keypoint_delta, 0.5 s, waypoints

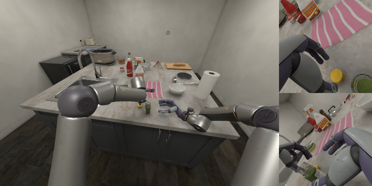R 149 466 471, -97 17 19, 19 1 98, 75, tips 17 5 137, 27 97 138, 6 97 138, -16 98 134. L 2 480 550, 0 100 0, 6 0 -100, 59, tips 17 -13 137, 26 -89 138, 6 -89 138, -11 -30 88. Camera 549, 0 59 80, 100 0 0

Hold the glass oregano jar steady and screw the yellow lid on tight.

R442520512503499517497499484t500508500i499493500m500495500r500496500 L500538500500499507501499491t500495499i500505499m500504499r500500500
